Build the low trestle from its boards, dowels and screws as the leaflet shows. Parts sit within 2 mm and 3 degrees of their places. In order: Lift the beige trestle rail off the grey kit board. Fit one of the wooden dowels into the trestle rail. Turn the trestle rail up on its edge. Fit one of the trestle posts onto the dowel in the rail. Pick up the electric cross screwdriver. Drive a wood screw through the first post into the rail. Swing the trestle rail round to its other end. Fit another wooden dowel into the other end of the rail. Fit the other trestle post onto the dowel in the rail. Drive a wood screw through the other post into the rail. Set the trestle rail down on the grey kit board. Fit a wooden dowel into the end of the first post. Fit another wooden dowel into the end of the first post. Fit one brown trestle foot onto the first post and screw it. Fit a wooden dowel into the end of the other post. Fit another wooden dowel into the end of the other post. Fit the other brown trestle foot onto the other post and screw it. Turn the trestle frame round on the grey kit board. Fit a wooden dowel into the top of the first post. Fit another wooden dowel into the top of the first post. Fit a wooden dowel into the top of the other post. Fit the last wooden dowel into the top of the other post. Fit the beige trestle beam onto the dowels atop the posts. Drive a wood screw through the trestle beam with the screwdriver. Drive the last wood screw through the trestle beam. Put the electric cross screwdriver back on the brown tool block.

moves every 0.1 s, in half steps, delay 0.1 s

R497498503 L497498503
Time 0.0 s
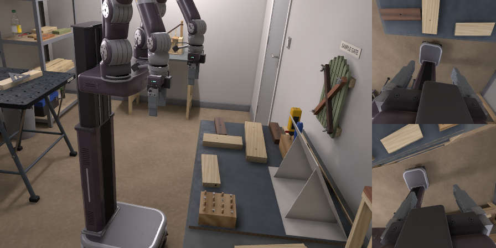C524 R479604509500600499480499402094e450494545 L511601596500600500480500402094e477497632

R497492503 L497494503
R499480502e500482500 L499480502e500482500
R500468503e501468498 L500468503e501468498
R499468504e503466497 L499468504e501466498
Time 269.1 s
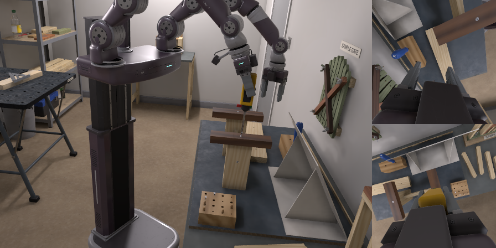C524 R560583507539592491480499402046e483492530 L598612584499600498422500563065e547514602

hold
R497524500
R497524500
hold
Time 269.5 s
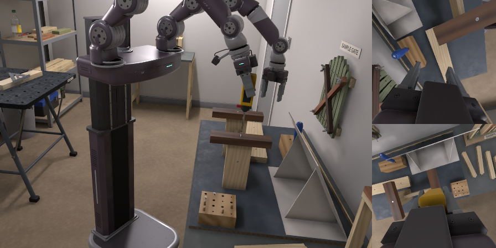C524 R560583508538592492480499402046e483492530 L599612584499600498422500563065e547514602

hold
R497524497
hold
hold
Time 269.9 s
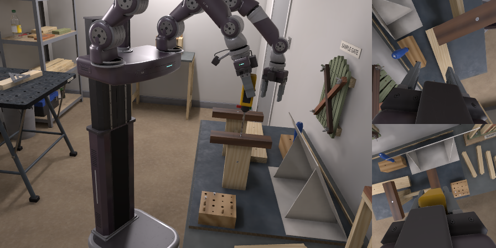C524 R560584507538592492481499402046e483492530 L599612584499600498422500563065e547514602

R497522500
R497522500
hold
hold
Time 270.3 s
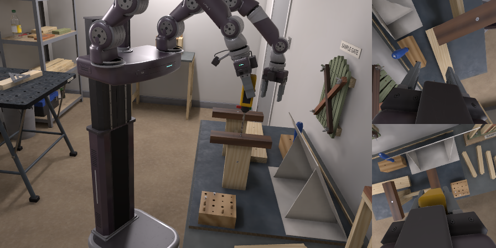C524 R560584508538592492481499402046e483492530 L599612584499600498422500563065e547514602

R496522499
hold
hold
R498522499
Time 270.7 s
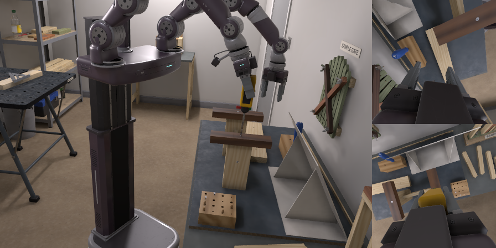C524 R560584507539592492481499402046e483492530 L599612584499600498422500563065e547514602

hold
hold
hold
R496520499
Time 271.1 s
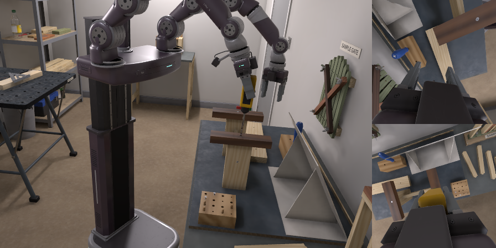C524 R560585507538592492481499402046e483493530 L599612584499600498422500563065e547514602

hold
R496520499
hold
R497520500
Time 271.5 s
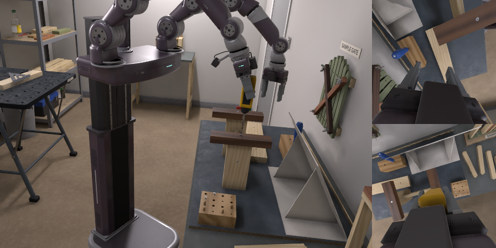C524 R560585507539592492481499402046e483493530 L599612584499600498422500563065e547514602

R497520500
hold
R497522497
hold
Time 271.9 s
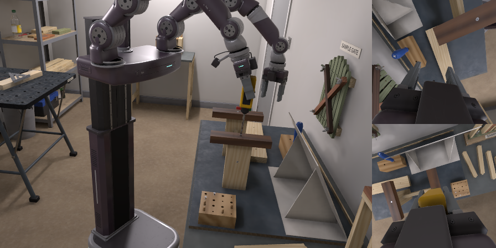C524 R560585508538592492481499402046e483493530 L599612584499600498422500563065e547514602

hold
hold
R497522500
hold
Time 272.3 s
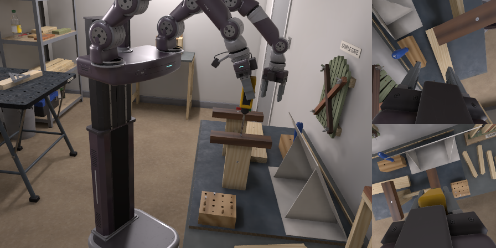C524 R560586507538592492481499402046e484493529 L599612584499600498422500563065e547514602

hold
hold
hold
hold
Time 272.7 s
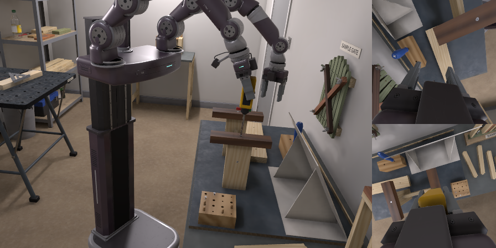C524 R560586508538592492481499402046e484493529 L599612584499600498422500563065e547514602

hold
hold
R496522499
R496524499
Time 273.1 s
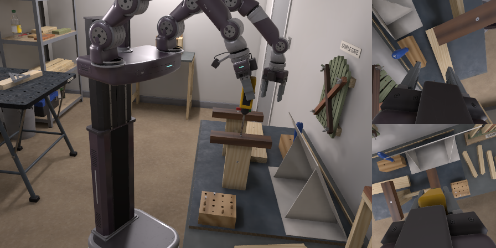C524 R560586508538592492481499402046e484493529 L599612584499600498422500563065e547514602

hold
R497526497
hold
hold
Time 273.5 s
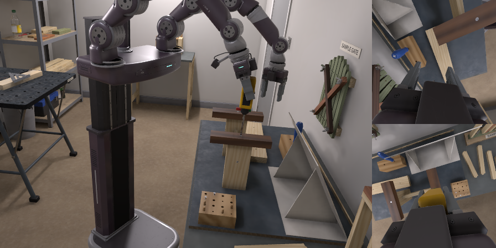C524 R560586507539592492481499402046e484493529 L598612584499600498422500563065e547514602

R497526500
hold
R496526499
hold
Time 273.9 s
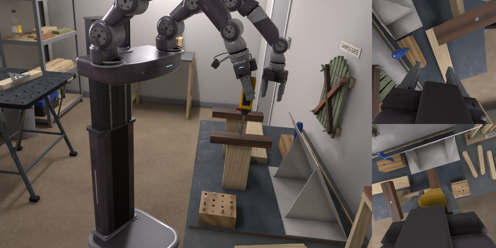C524 R560586508538592492481499402046e484493529 L598612584499600498422500563065e547514602

R497526497
hold
hold
R496526499
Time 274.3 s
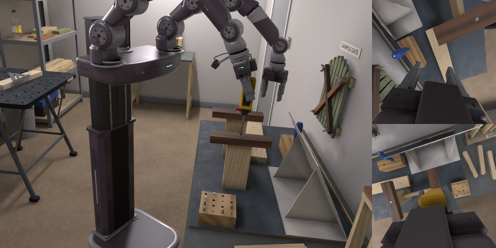C524 R560587507538592492481499402046e484493529 L598612584499600498422500563065e547514602

hold
R496526499
hold
R497528497
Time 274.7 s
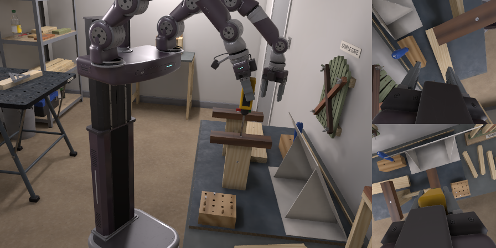C524 R560587508539592492482499402046e484493529 L598612584499600498422500563065e547514602

hold
hold
hold
R496528499
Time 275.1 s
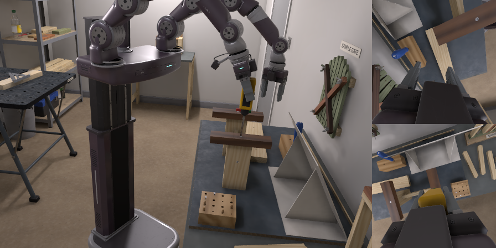C524 R560587508539592492482499402046e484494529 L598612584499600498422500563065e547514602

hold
R497528497
R497528497
hold
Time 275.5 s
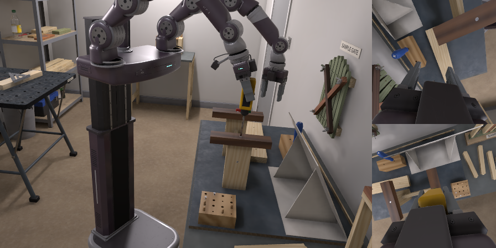C524 R560587508539592492482499402046e484494529 L598611584499600498422500563065e547514602

hold
R496530499
hold
hold
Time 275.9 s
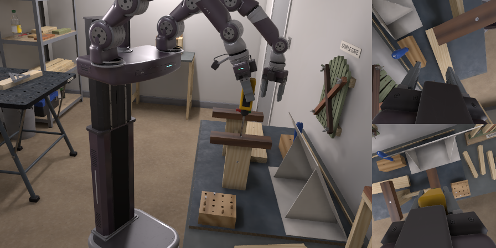C524 R560587508539592492482499402046e484494529 L598611584499600498422500563065e547514602

R497530497
hold
hold
hold
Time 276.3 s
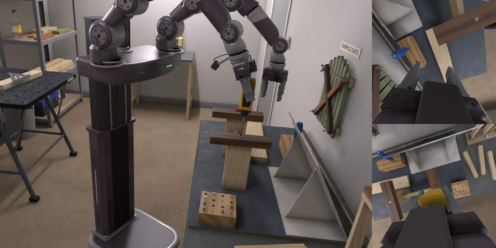C524 R560587508539592492482499402046e484494529 L598612584499600498422500563065e547514602

hold
hold
hold
hold
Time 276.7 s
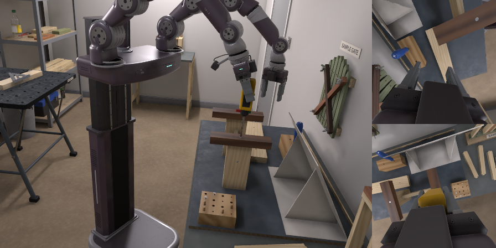C524 R560588508539592492482499402046e484494529 L598611584499600498422500563065e547514602

hold
hold
R497530497
hold
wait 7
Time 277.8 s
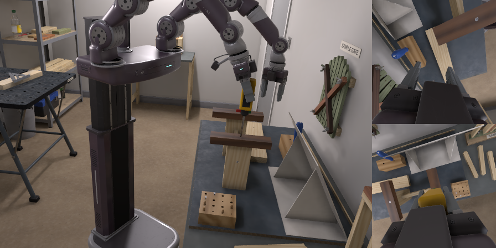C524 R560588508539592492482499402046e484494529 L598611584499600498422500563065e547514602

hold
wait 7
R496502499 L484480475497500497500
R494474495 L464460453492498493504
R484448475501508498500 L445450433485494487500
